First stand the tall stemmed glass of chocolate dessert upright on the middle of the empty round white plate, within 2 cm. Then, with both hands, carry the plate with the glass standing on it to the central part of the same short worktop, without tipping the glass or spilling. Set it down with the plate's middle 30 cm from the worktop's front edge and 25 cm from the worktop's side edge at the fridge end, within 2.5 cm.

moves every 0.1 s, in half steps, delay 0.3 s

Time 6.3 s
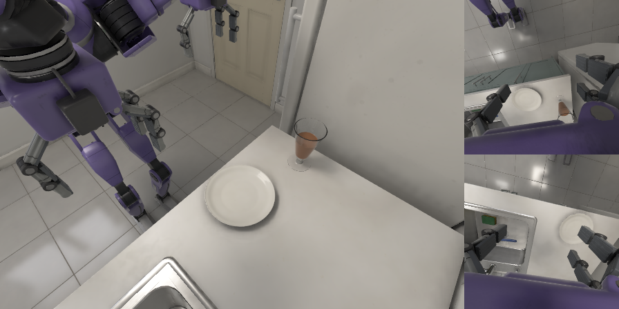C550 R455573304500600500568500573128e372526305 L485577408500600500568500573128e490540488

hold
L502498498
L511496491500500498500
L524490481498498496500
L541482467495496492500
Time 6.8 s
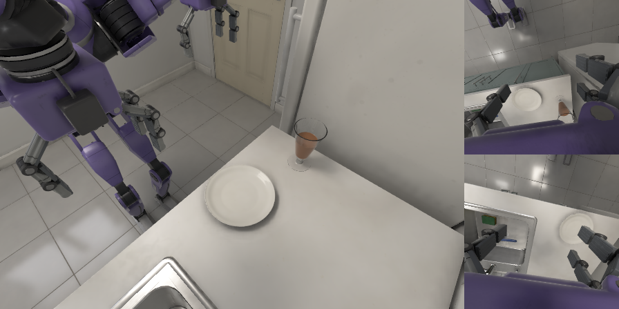C550 R455573305500600500568500573128e372526305 L485577408500600500568500573128e490540488

L556476456495494490500e516494460
L568472444493494489500e521498449
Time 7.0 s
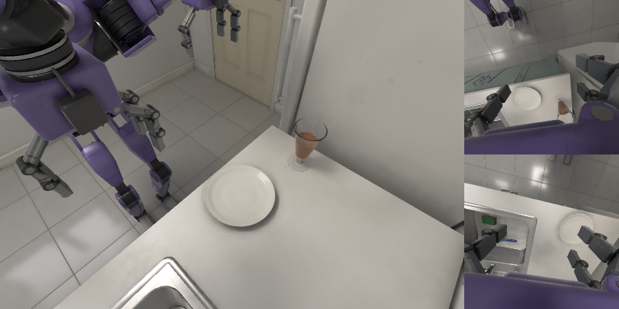C550 R455573305500600500568500573128e372526305 L487576407501600500568499573128e491540487

L579472433493492489500e522496441
L587472428493490489500e523498431
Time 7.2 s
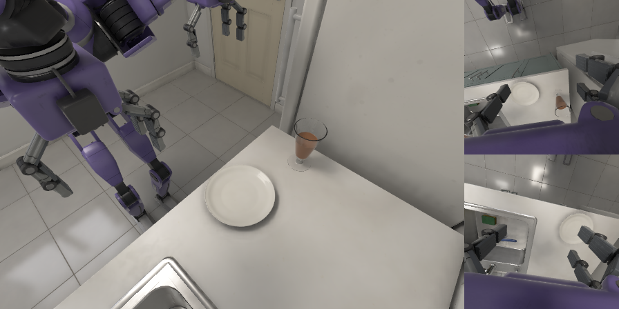C550 R455573305500600500568500573128e372526305 L492573403504600498566499575128e491539485

L592478424491490489500e524508427
L596488423491488489500e526518423
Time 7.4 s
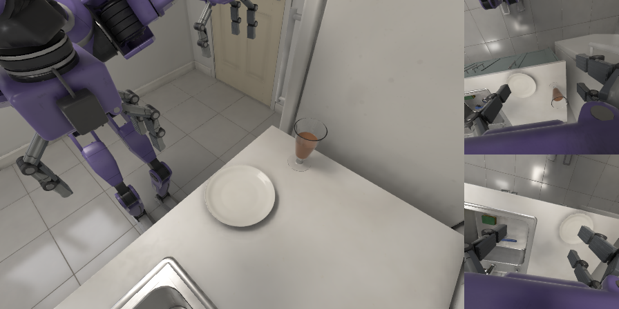C550 R455573305500600500568500573128e372526305 L500570396508600495564498576128e494539479

L599500425493486493500e525528419
L597518429494484497500e523538419
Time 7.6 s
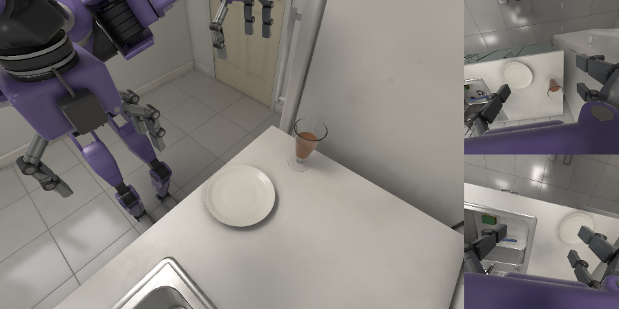C550 R455573305500600500568500573128e372526305 L509567388511599493561498579128e496538472

L594538436496484498500e521548419
L589554446498484502500e518556424
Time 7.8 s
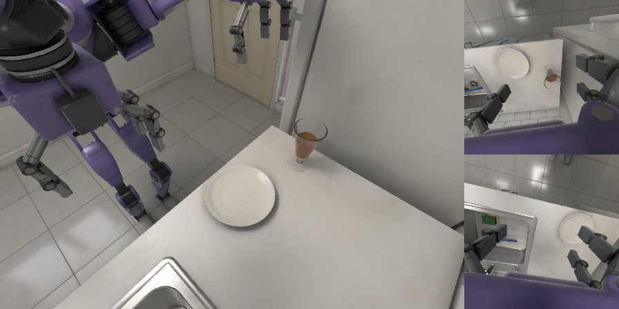C550 R455572305500600500568500573128e372526305 L523566377515599491557499582128e500542458

L580570459501482506500e514558428
L569584472503482508500e511562436
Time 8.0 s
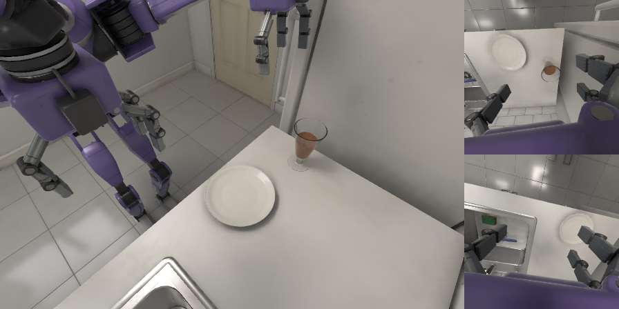C550 R455573304500600500568500573128e372526305 L531569372515598490553501585128e502544453

L558592482505482508500e509562449
L545592491505484510500e503560457
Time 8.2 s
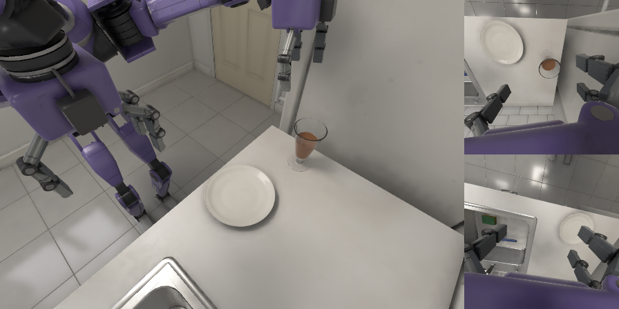C550 R455573304500600500568500573128e372526305 L540575366512599491547502588128e504550444

L534584498505486510500e502552466
L523576504507488509500e499546472
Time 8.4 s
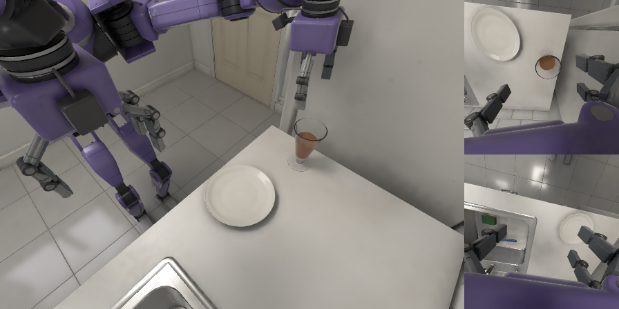C550 R455573304500600500568500573128e372526305 L547585364509599494541502591128e505557436

L515558504505492506500e502534480
L508534501502496504500
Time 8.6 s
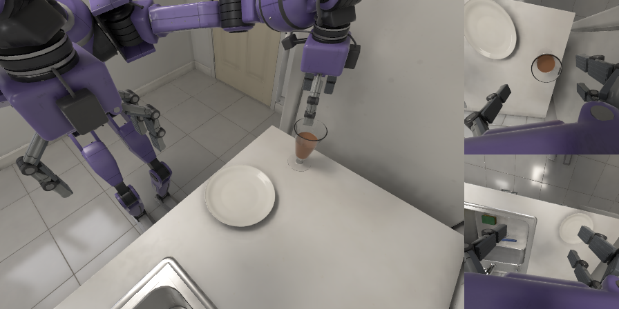C550 R455572304500600500568500573128e372526305 L552595363504600496536502593128e505563431

L502516502
hold
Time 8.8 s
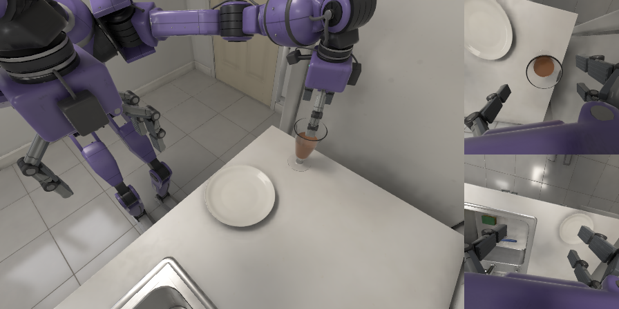C550 R455573304500600500568500573128e372526305 L554603363501600499532501595128e505568428

hold
hold
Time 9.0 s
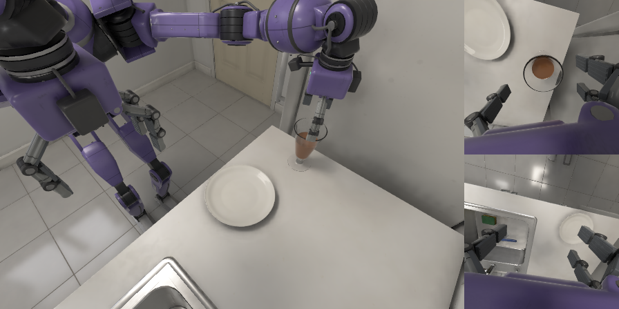C550 R455573305500600500568500573128e372526305 L555606364499600500531500595128e505571426

L500508500500500500481
L500520500
